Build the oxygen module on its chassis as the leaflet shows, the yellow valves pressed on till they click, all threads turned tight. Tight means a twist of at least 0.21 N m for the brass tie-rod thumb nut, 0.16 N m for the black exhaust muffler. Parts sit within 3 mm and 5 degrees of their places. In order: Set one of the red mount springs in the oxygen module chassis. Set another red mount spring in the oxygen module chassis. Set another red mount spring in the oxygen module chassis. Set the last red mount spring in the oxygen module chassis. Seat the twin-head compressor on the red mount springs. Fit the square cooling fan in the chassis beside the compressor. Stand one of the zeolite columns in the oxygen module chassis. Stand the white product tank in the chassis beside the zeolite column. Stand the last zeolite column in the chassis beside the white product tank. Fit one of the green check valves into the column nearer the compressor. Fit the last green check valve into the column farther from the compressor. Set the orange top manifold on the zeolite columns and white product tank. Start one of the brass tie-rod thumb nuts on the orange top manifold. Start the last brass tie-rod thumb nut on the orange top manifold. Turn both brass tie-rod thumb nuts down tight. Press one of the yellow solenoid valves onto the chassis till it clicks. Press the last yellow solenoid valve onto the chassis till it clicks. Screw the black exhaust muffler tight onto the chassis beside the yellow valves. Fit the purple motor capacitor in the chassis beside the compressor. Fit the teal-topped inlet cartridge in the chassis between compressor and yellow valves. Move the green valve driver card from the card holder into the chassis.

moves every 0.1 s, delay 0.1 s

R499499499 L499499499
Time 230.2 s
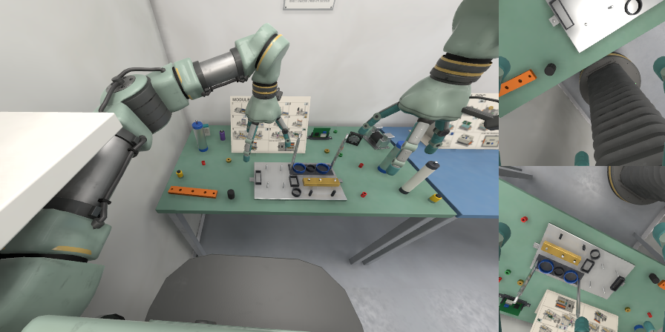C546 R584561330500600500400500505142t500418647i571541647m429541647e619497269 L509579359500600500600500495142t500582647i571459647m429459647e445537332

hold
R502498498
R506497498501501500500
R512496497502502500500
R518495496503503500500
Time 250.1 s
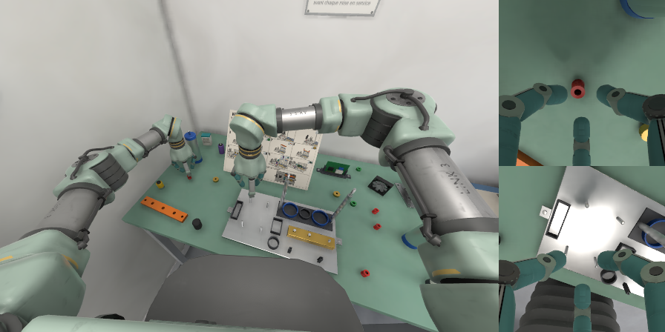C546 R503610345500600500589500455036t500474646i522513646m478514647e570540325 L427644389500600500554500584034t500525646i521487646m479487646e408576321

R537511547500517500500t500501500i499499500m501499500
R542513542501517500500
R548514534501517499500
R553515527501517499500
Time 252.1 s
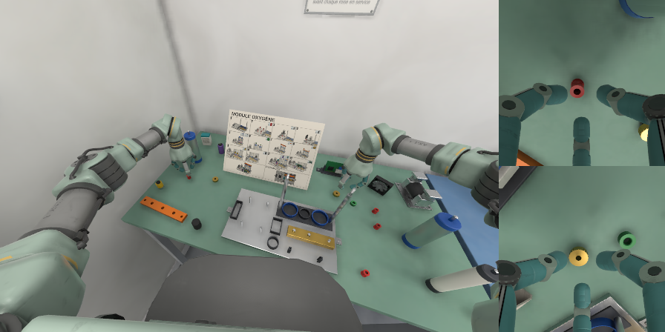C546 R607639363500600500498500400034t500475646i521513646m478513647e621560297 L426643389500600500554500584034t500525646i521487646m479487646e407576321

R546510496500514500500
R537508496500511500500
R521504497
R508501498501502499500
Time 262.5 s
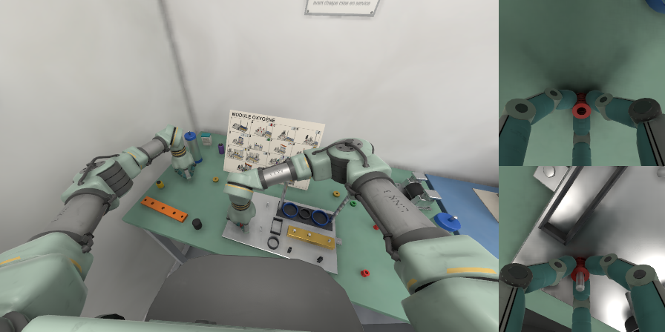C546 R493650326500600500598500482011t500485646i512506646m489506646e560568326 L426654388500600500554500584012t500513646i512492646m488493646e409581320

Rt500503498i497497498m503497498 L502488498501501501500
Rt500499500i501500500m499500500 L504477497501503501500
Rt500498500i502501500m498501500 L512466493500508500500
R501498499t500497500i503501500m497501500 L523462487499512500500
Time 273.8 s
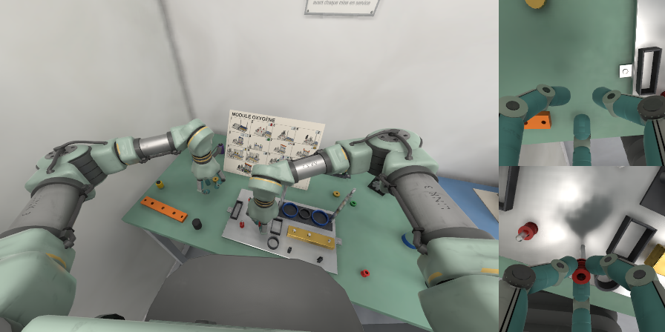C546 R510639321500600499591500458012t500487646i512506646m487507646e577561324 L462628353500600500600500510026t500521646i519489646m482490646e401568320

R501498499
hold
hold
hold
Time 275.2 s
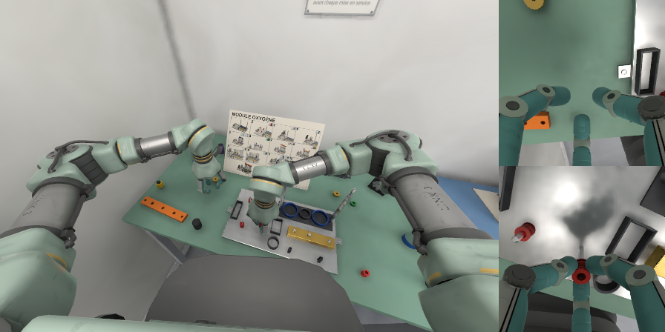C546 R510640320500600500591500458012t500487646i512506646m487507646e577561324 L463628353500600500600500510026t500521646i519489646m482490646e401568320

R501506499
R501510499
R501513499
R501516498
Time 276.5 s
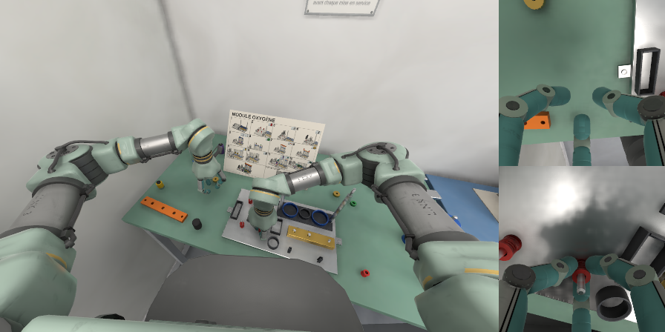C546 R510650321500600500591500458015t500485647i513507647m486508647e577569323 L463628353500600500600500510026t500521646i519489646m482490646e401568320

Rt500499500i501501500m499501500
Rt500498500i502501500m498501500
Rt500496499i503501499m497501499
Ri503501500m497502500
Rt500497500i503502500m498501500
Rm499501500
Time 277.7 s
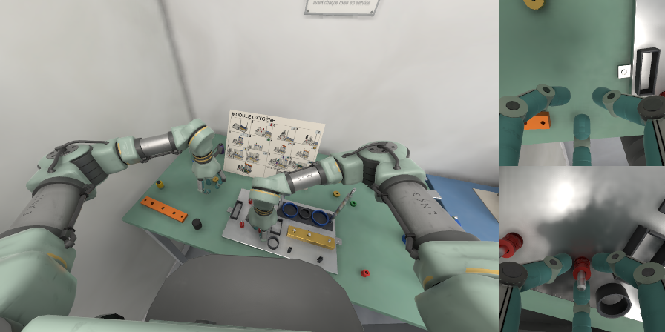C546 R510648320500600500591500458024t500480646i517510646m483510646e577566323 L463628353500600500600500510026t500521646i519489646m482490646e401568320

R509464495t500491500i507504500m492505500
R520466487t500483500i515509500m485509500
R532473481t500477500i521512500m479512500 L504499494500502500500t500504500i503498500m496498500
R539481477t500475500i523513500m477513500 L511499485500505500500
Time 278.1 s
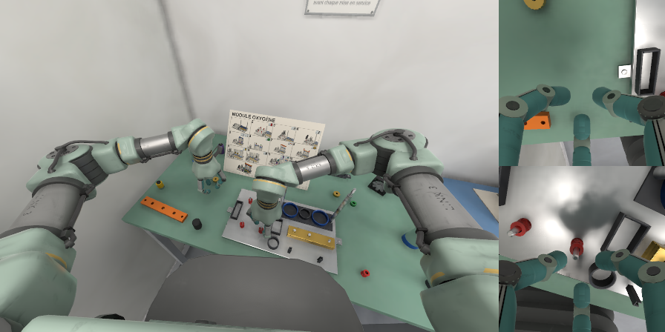C546 R515635318500600500591500458047t500467647i527515647m473516647e584557322 L463628353500600500600500510026t500521646i519489646m482490646e401568320

R542487477t500474500i524514500m477514500 L519498475500508500500
R544489477t500481500i518510500m482510500 L526498465500511500500
R544488483 L531498459500513500500
R545487490 L534499455500514500500e522509509
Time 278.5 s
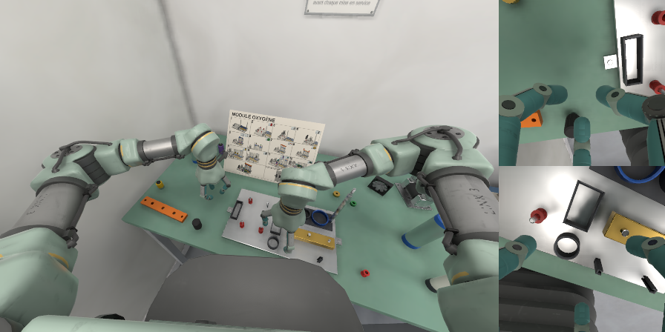C546 R530630310500600500591500458106t500438647i553530647m447530647e600553315 L470628343500600500600500498033t500525646i522487646m479488646e404569322

R543485502 L536499455500514500500
R540484514e538480471 L539499456499515499500
R535483526e529480475 L542498459499515499500
R529483533e520482481 L544499463499515500500
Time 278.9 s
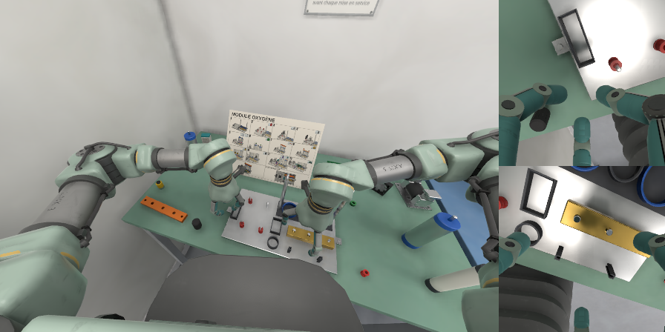C546 R546625312500600500591500458111t500436647i555531647m445532647e614546304 L484628327500600500598500479034t500525646i522487646m478488646e416572326

R524483538 L547498468500515500500
R521484540 L550499473500515500500
R519484541 L553499477500515499500
R518483541501500500500 L554498482500515500500
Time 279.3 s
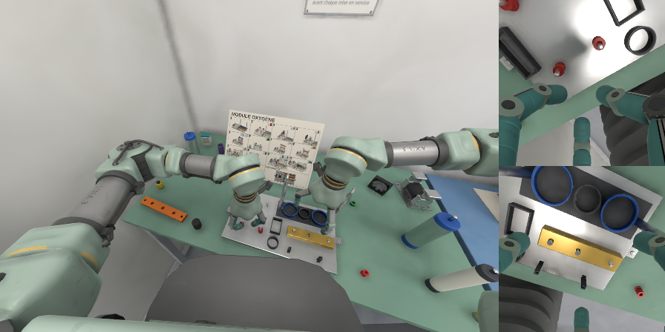C546 R555619327500600499591500458111t500436647i555531647m445532647e618541300 L502628316500600500592500461034t500525646i522487646m478488646e437572331

R517484541 L555498485500515500500e559500501
R517484541 L556498488500515499500
R517484542 L554499489500514499500
R517483542 L549499491500514499500
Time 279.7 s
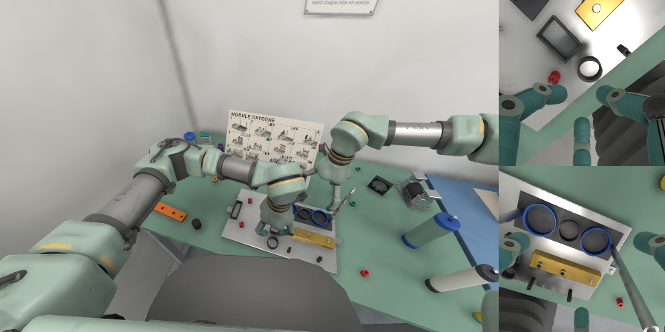C546 R562614343499600500591500458111t500436647i555531647m445532647e616538301 L523628311500600500582500443034t500525646i522487646m478488646e459571330

R516484540 L537499493500510499500
R514486536 L519498496500506499500
R510489527 L505498498
hold
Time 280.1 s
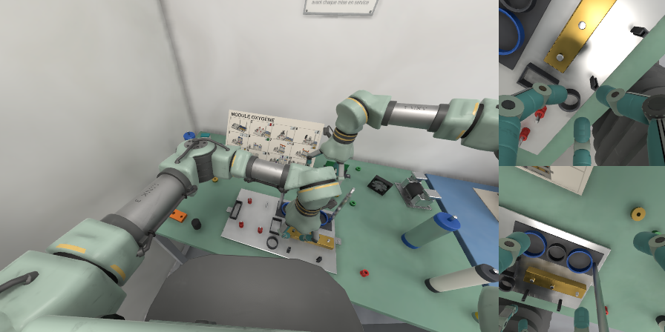C546 R568609358499600500591501458111t500436647i555531647m445532647e611536304 L535628309500600500575500434034t500525646i522487646m478488646e468570329

R500496503
hold
hold
hold
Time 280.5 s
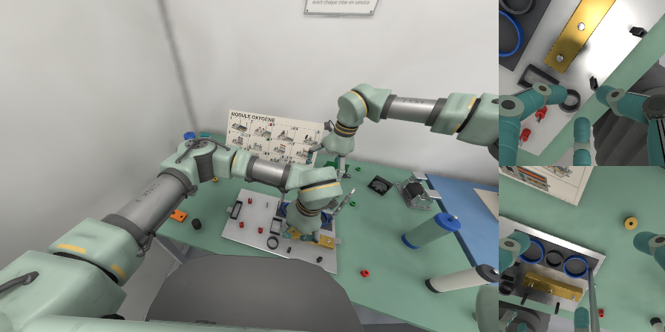C546 R569608360500600500591500458111t500436647i555531647m445532647e612536304 L535627309500600500575499434034t500525646i522487646m478488646e468570329

hold
hold
R497499499 L497499499
R496499499 L496499499
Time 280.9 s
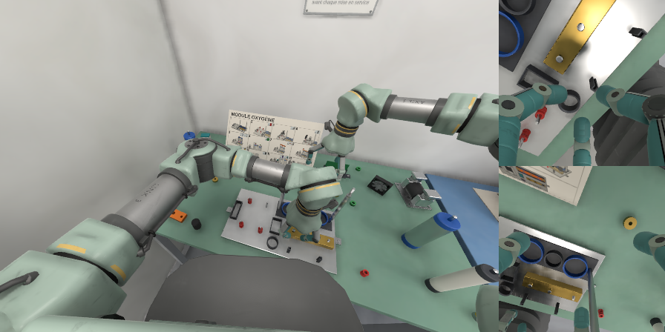C546 R569608360500600500591500458111t500436647i555531647m445532647e611536304 L535628309500600500575499434034t500525646i522487646m478488646e468570329

hold
hold
hold
hold
B498496502
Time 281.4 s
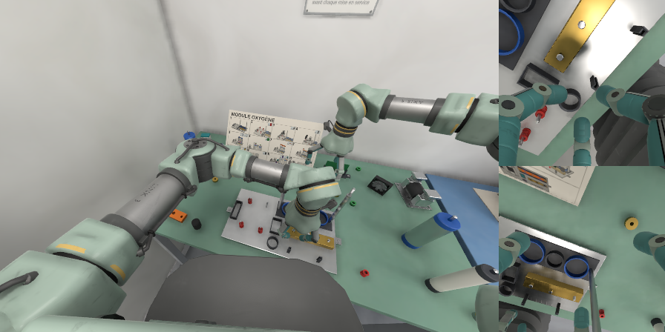C546 R569608360500600500591500458111t500436647i555531647m445532647e611536305 L535628309500600500575499434034t500525646i522487646m478488646e467570329

B495488507
B490478514
B486469519
B482460524
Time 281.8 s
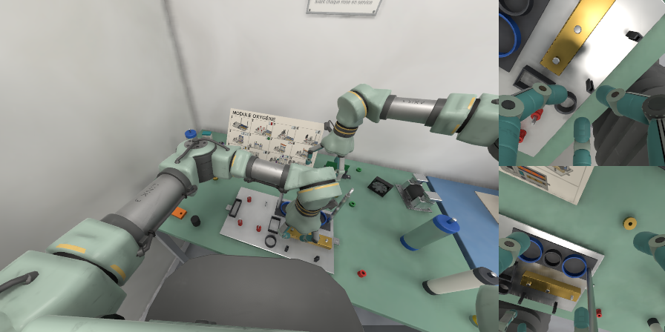C546 R570608359500600500591500458111t500436647i555531647m445532647e614536303 L536628308501600499575499434034t500525646i522487646m478488646e470570327

B479453528
L502499499 B477447531
B475444533
B475443535
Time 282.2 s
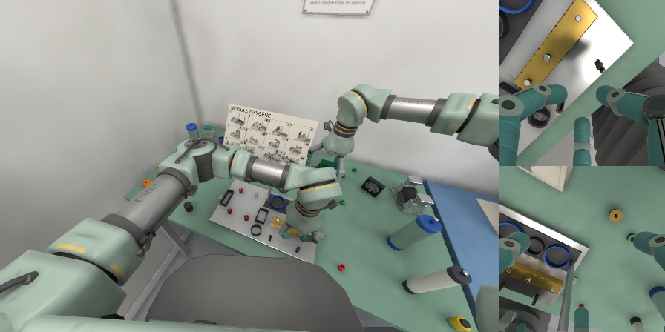C546 R569608360500600500591500458111t500436647i555531647m445532647e612536305 L535627309500600500575499434034t500525646i522487646m478488646e468570329

B475443535
B476445533
B478448531
B480454527
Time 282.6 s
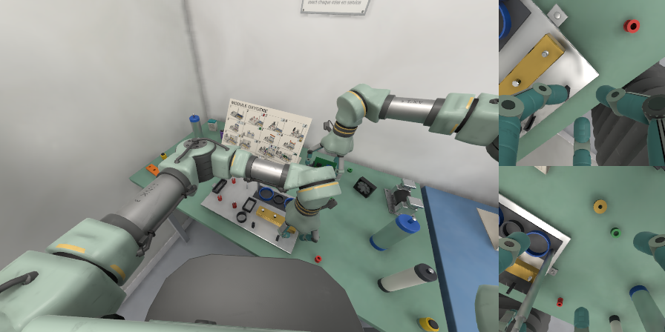C546 R569608360500600500591500458111t500436647i555531647m445532647e611536305 L535628309500600500575500434034t500525646i522487646m478488646e467570329

B483461523
B486470518
B490479513
B495489507
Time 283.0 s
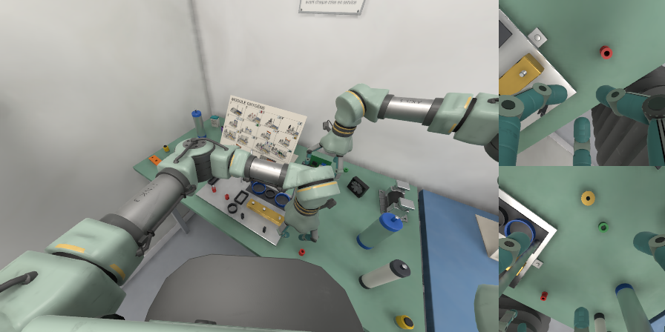C546 R568608360499600500591501458111t500436647i555531647m445532647e609536306 L534628309500600500575500434034t500525646i522487646m478488646e465570330

hold
hold
hold
hold
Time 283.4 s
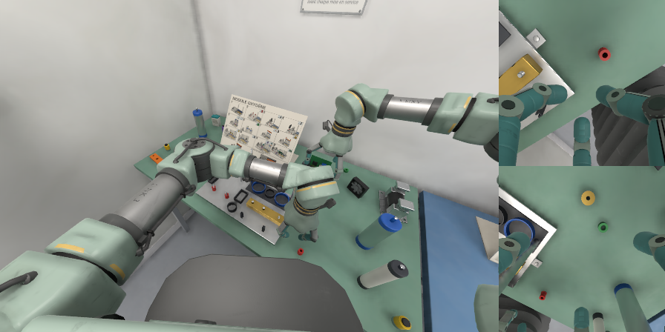C546 R568608360500600500591500458111t500436647i555531647m445532647e611536304 L535628309501600499575499434034t500525646i522487646m478488646e467570328

hold
hold
hold
hold
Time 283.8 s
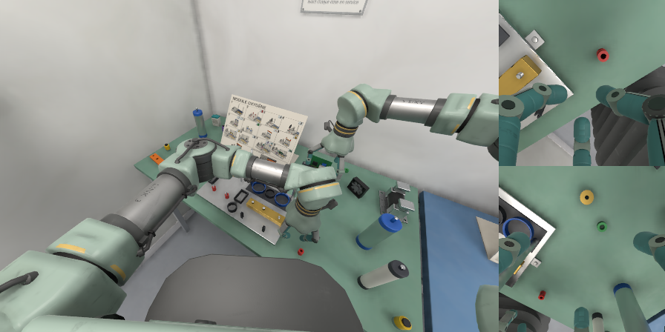C546 R569608360500600500591501458111t500436647i555531647m445532647e611536305 L535628309500600500575500434034t500525646i522487646m478488646e467570329

hold
L503508496499500499500
L510518491498500497500
L516528487497501496500
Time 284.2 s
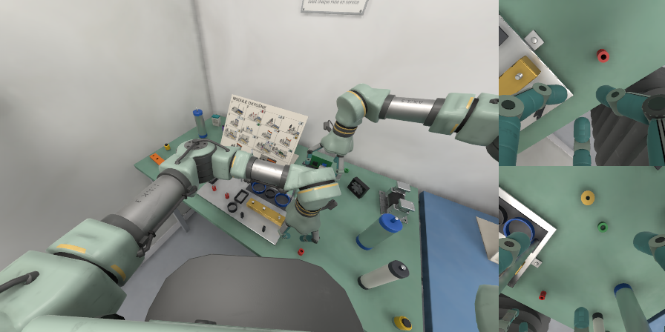C546 R569608360500600500591500458111t500436647i555531647m445532647e611536304 L537631308502600498575498434034t500525646i522487646m478488646e469573328

L517532486496501495500
L516530487496500496500
R499498499 L512525489497500496500
L507515493
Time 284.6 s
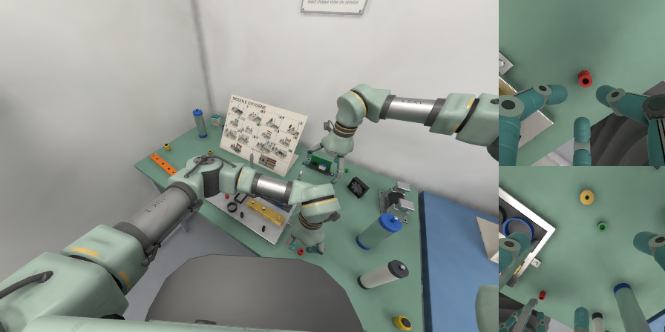C546 R569608360500600500591500458111t500436647i555531647m445532647e611536305 L543642303507600493575491434034t500525646i522487646m478488646e471583324

hold
hold
hold
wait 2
R511502497500514500500 L499504499
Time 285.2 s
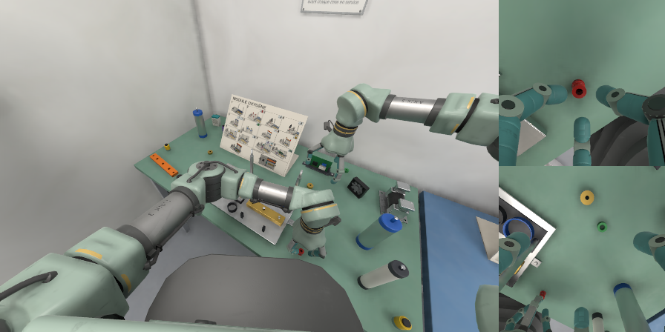C546 R569608360500600500591500458111t500436647i555531647m445532647e611536305 L544644303508599493574490434034t500525646i522487646m478488646e471584323

R523505496500528500500 L499511499
R532507494500538500500 L499517499e498515494
R534507494500540500500 L499519498t500497500i497502500m503501500
R534507494500541500500 L499516499t500496500m503502500
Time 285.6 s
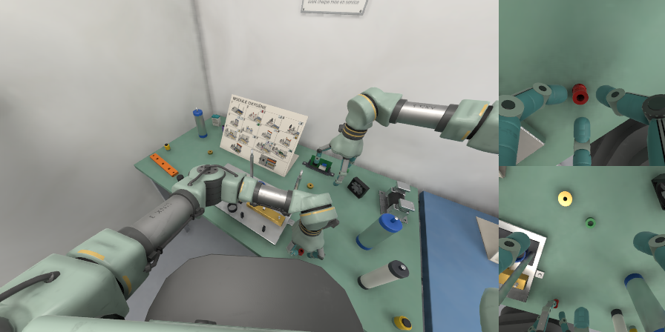C546 R579611358499600500566500425111t500436647i555531647m445532647e617539300 L544650302508599493574489434032t500524646i521488646m479488646e471589322

R534506495500541500500 L498512499t500496500i496502500m503502500
R533507495500541499500 Lt500496500i496502500m503502500
R534507495500541499500 Lt500496500i496502500m503502500
R534507495500541499500 Lt500496500i496502500m503502500
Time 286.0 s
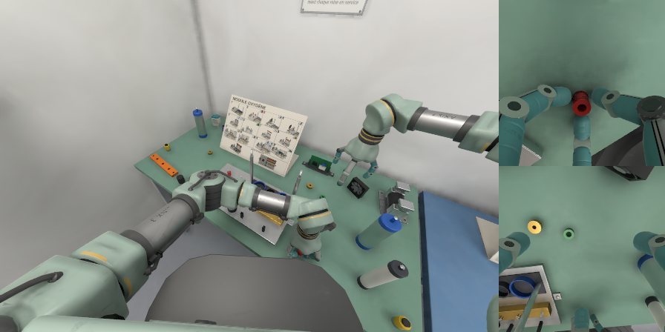C546 R592614357500600500518500402111t500436647i555531647m445532647e623542294 L543653303508599493574490434022t500518646i517490646m483490646e470591321

R534506495500541500500 Lt500496500i496502500m504502500
R534507494500541500500 Lt500496500i496502500
R534507494500541500500 Lt500496500i496503500m504502500
R534507495500541500500 Lt500501500i501500500m504502500
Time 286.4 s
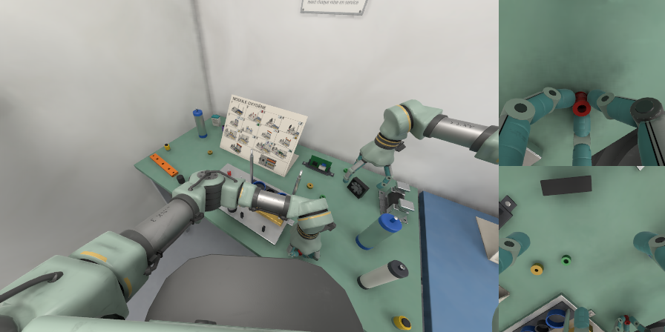C546 R606617356500600500465500406111t500436647i555531647m445532647e627546289 L543653303508599493574490434015t500515647i513492647m486492647e470591321

R534507495500541500500 L499497499t500498499i496503498m503502499
R534506495500541499500 L498489500500499500500t500492496i490506494m508505495
R534507494500541499500 L496478502500498500500t500490495i487507493m510506494
R533506495500541499500 L489468508500496500500
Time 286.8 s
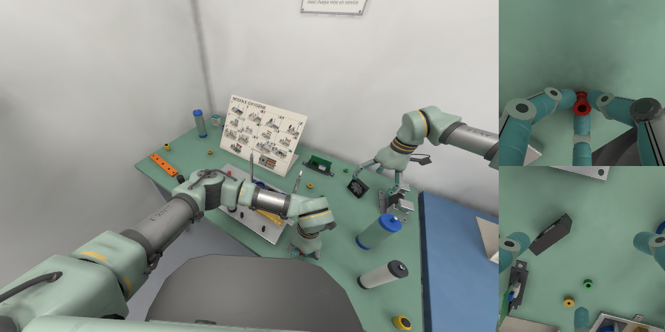C546 R619620354500600500422500438111t500436647i555531647m445532647e630549285 L543650303508599493575489435012t500514646i512492646m488493646e470589322

R534507495501541500500 L480463516500493500500i489507494
R533507495500541500500 L470462525500491500500
R534507495500541500500 L463463530500490500500e462479515
R533506495500541500500 L460465533500490500500
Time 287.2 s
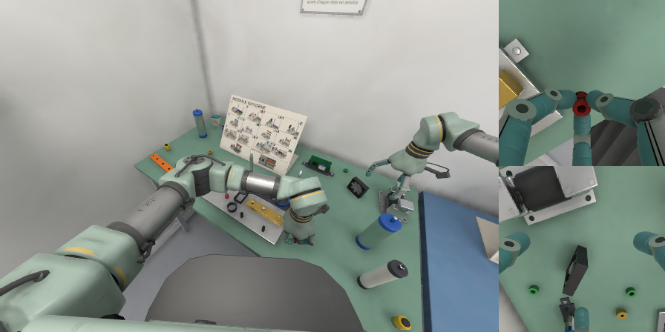C546 R632624353499600500401499487111t500436647i555531647m445532647e631552283 L534636311509599494581490443012t500514646i512492646m488493646e459580328

R534506494500541499500 L460467533500490500500
R533506494500540499500 L460467533500491500500
R530506494500536499500 L460467533500491500500
R519503496501524500500 L460467533500490500500
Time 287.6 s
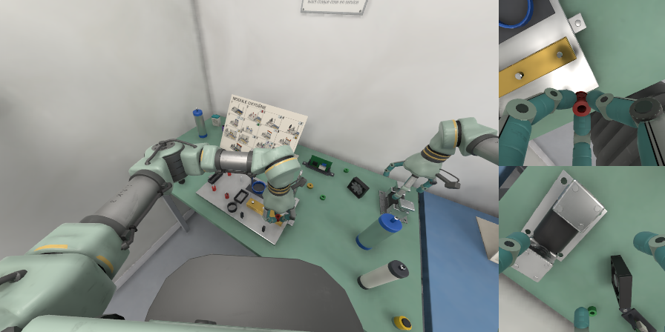C546 R645627351500600500407500538111t500436647i555531647m445532647e632555282 L519624324510599495588489453012t500514646i512492646m488493646e443571331

R507500498 L460468534500490500500
L460468534500490500500e465480499
L460468535499490501500
L462467536500490501500
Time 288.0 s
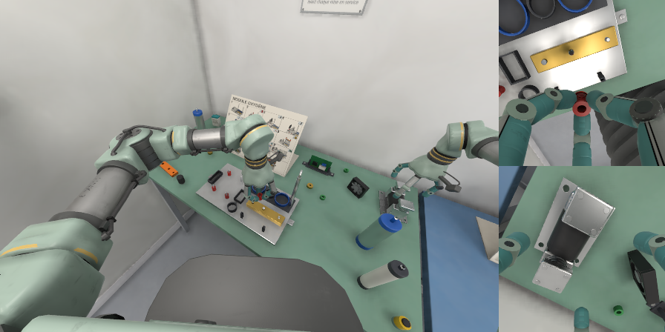C546 R648627351500600500411499546111t500436647i555531647m445532647e632556282 L504612338510599496593489465012t500514646i512492646m488493646e429563331

L465467537500490501500
L469466540500490500500
L473467543500490500500
L480468547500490500500
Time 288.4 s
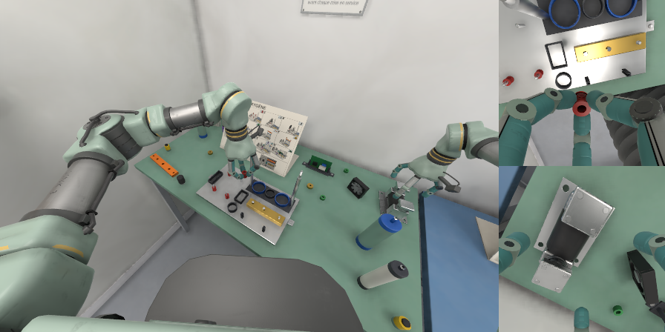C546 R648627351500600500411500546111t500436647i555531647m445532647e632556282 L493600353511599497597489478012t500514646i512492646m488493646e421553330

L487471550501490500500
L494480552501490500500
L498495551501490500500i489508494m510506494e532494507
L500520541500490500500t500490496i487509493m512507493e529512506
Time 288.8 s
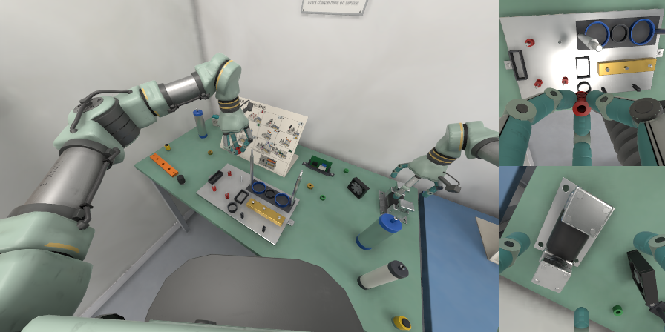C546 R648627351500600500411500546111t500436647i555531647m445532647e632556282 L490593373511599498599489491012t500514646i512492646m488493646e428546331

L500541528500490500500t500489495i486510492m513508492e521529505
L499555514501490500500t500488494i485510490m514508491
L499559505501490500500i485510491
L499560499501490500500t500492496i490507494m509505495
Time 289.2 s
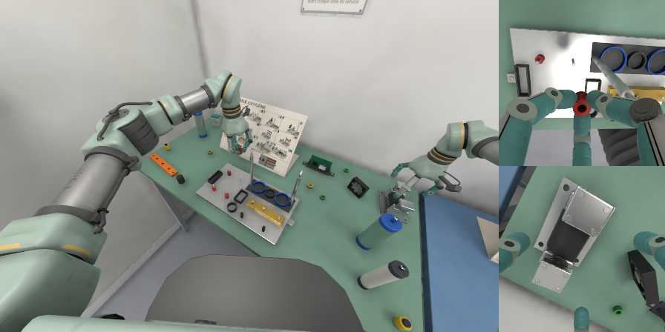C546 R647627351500600500411500546111t500436647i555531647m445532647e632555281 L490611381511599499599489504012t500514646i512493646m488493645e432557332

L499559498501490500500
L500553497501492500500
L500545498501493500500
L499535498500495500500
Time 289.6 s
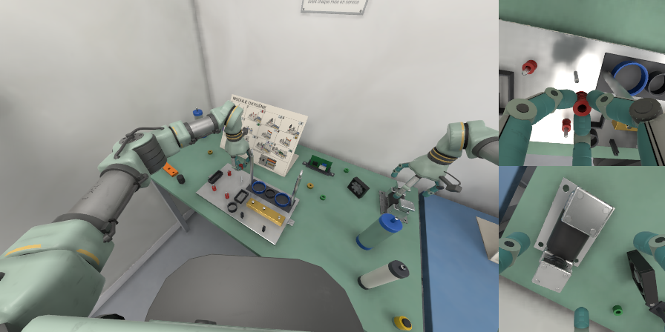C546 R648627351500600500411500546111t500436647i555531647m445532647e632555282 L490631381511599501598489515012t500514646i512493646m488493645e433570331

L498526499500496500500
L498514499
hold
hold
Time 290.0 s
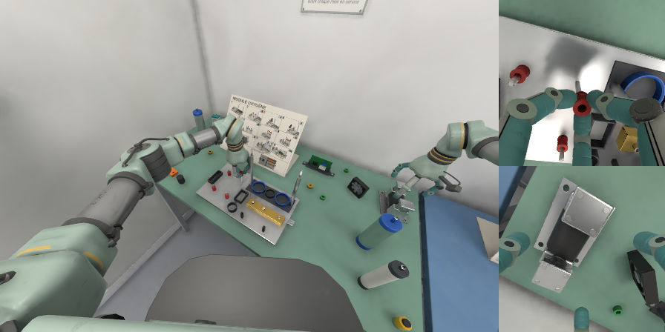C546 R648627351500600500411500546111t500436647i555531647m445532647e632555281 L490639381510599501598490518012t500514646i512493646m488493645e434575330

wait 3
R499498498 L499498498
Lm508506495
L499498498
L499498498
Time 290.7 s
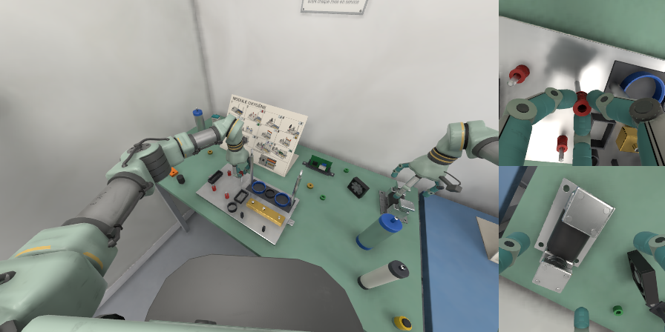C546 R648627350500600500411500546111t500436647i555531647m445532647e632555281 L490639381510599502598489518012t500514646i512493646m488494645e433575330

hold
hold
R497503500499499499500 L498500499
R496510501499498499500 L497502499
R496521501 L497503499
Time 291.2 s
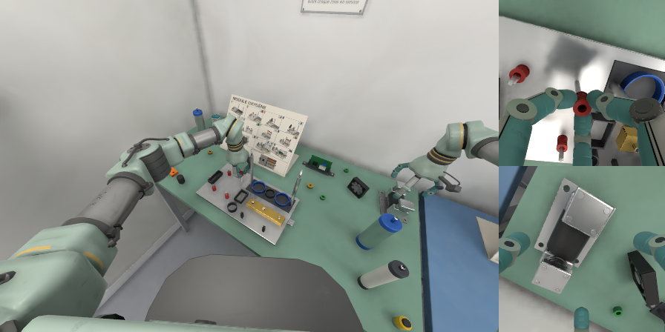C546 R647629351500600500411501545111t500436647i555531647m445532647e632556283 L490639381510599502598489518012t500514646i512493646m488494645e433575330

R497529500 L498503499
R499534499 L499503499
R499534498 L500505498
R499534498 L500509498
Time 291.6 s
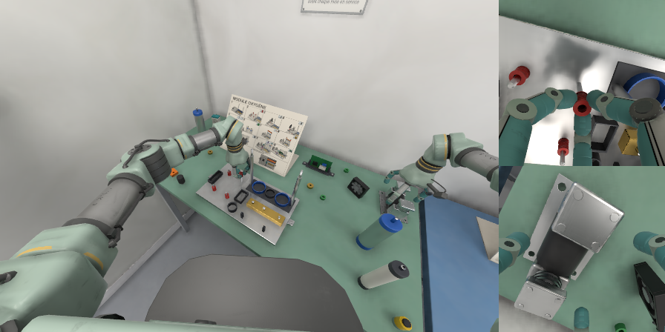C546 R647641351500600499410501544111t500436647i555531647m445532647e630563285 L490641381510599501598490518012t500514646i512493646m488494645e434576329

R499532498t500505500i497499500m503499500 L499514498e508513497
R498524499t500506500i496498500m504498500 L499516499
R498514499 L499516499
R499505498i496498500m504498500 L499514499
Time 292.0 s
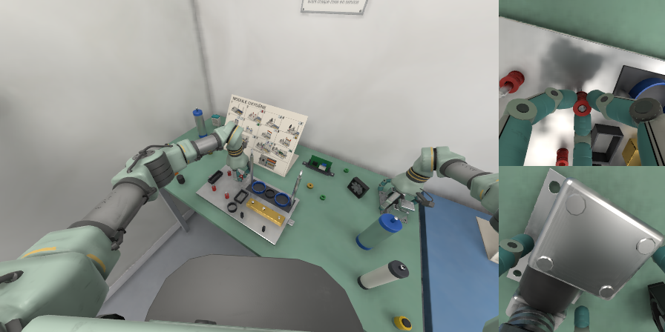C546 R647651351500600499410501544103t500442647i552530647m448530647e627568287 L490647381510599501598490518012t500514646i512493646m488494645e435580328

Ri496498500m504498500 L499511498
Rt500501500i496498500m504498500 L499507498
R498498498t500502500i496498500m504498500
Rt500503500i496498500m504498500
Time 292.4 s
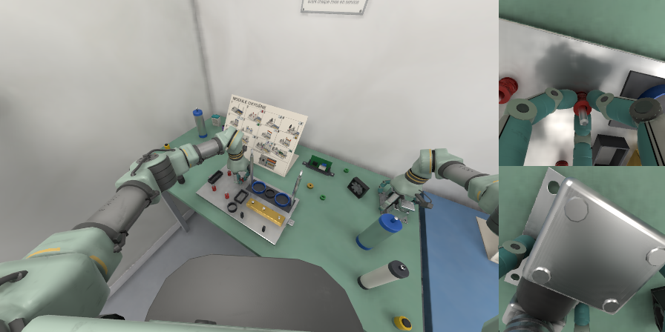C546 R647652351500600500410501544095t500443647i548528647m452528647e627569287 L490650381510599502598489518012t500514646i512493646m487494645e436582328

Rt500503500i496498500m504498500 Lt501489495i489508494m510506495
Rt500503500i496498500m504498500 Lt501488494i487509492m511506494
Rt500503500i496497500m504497500 Lt501487493i486510491m513507493
Rt500498500i496497500m504497500 Lt501487493
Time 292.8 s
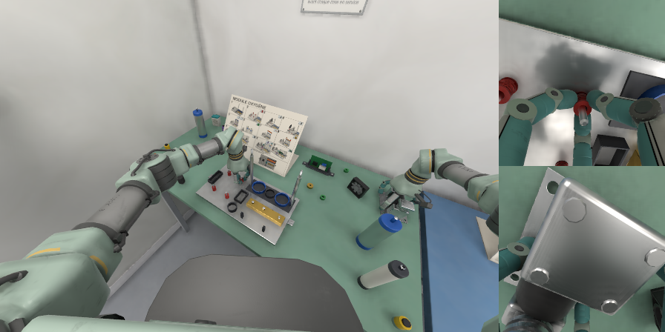C546 R647652351500600499410501544086t500446647i543525647m457525647e627569287 L490650381510599502598489518012t500514646i512493646m488494645e436582328

Rt500498500i496497500m504497500 Lt501487494
Ri496498500m504498500 Lt501487494
Ri496498500m504498500
Ri495498500m505498500
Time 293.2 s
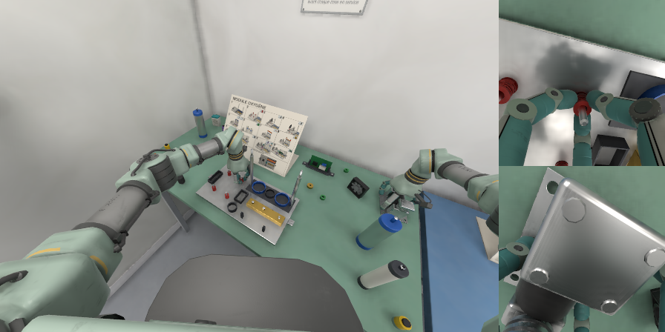C546 R647652351500600499410501544080t500444647i539522647m461522647e627569287 L490650381510599502598489518012t500514646i512493646m488493645e436582328

Ri495497500m505497500
Ri495497500m505497500
Ri495497500m505497500
Ri495497500m505497500
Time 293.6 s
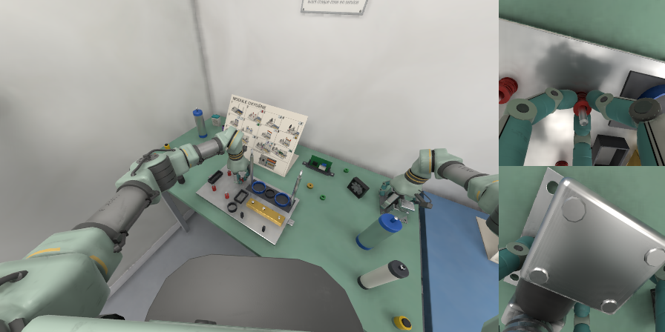C546 R647652351500600500410501544072t500444647i533519647m467519647e627569287 L490650381510599502598489518012t500514646i512493646m488493645e436582328

Ri495497500m505497500
Ri495497500m505497500
Ri495497500m505497500
Ri495497500m505497500
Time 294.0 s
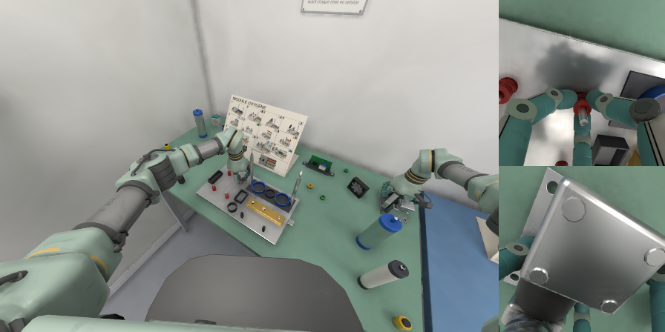C546 R647652351500600500410501544062t500444647i527516647m473516647e627569287 L490650381510599502598489518012t500514646i512493646m488493645e436582328

Ri495497500m505497500
Ri495497500m505497500
Ri495497500m505497500
Ri495497500m505497500
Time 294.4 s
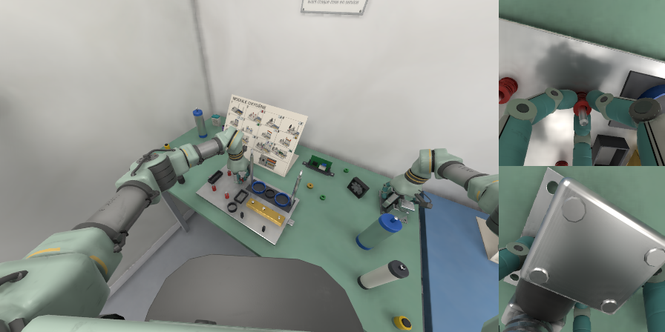C546 R647652351500600500410501544053t500444647i521512647m479512647e627569287 L490650381510599502598489518012t500514646i512493646m488493645e436582328

Ri495497500m505497500
Ri495497500m505497500
Ri495497500m505497500
Ri495497500m505497500
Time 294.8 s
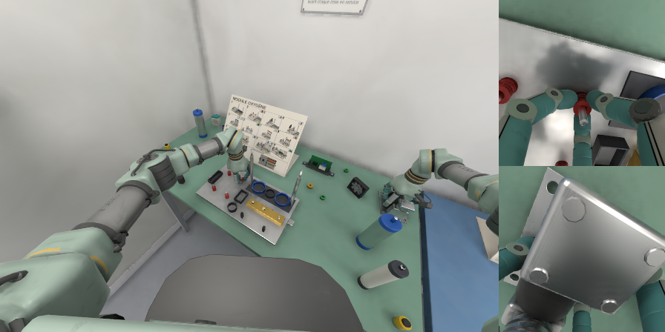C546 R647652351500600500410501544045t500444647i515509647m485509647e627569287 L490650381510599502598489518012t500514646i512493646m488493645e436582328

Ri495497500m505497500
Ri494496499m506496499
Ri494496499m506496499
Ri494496499m506496499
